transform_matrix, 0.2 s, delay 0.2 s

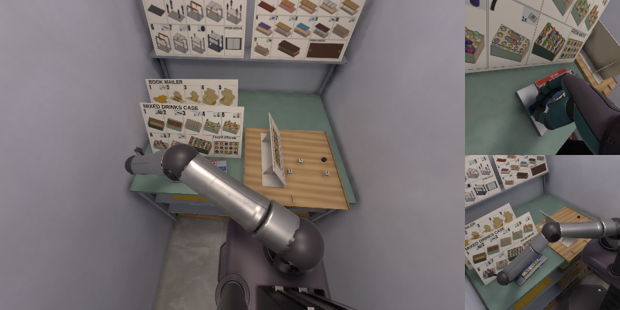R 412 482 44, 2 -3 -100, 62 -78 4, 19, tips 15 30 124, 24 63 125, 6 65 125, -10 43 56, -22 42 51. Base. Head 3 57. Camera 12 162 842, 54 2 -84, 5 -100 0
matrix: 0.783 0.622 0.025 0.412 0.623 -0.782 -0.026 0.482 0.003 0.036 -0.999 0.044; gripper: 0.019; thumb: 0.015 0.030 0.124; index: 0.024 0.063 0.125; middle: 0.006 0.065 0.125; ring: -0.010 0.043 0.056; little: -0.022 0.042 0.051
base: 0.000 0.000 0.000
head: 0.048 1.001

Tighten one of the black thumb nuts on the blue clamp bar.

matrix: 0.820 0.572 0.014 0.411 0.572 -0.820 -0.025 0.482 -0.003 0.029 -1.000 0.044; gripper: 0.005; thumb: 0.016 0.031 0.124; index: 0.024 0.062 0.125; middle: 0.006 0.064 0.125; ring: -0.011 0.043 0.056; little: -0.021 0.042 0.051
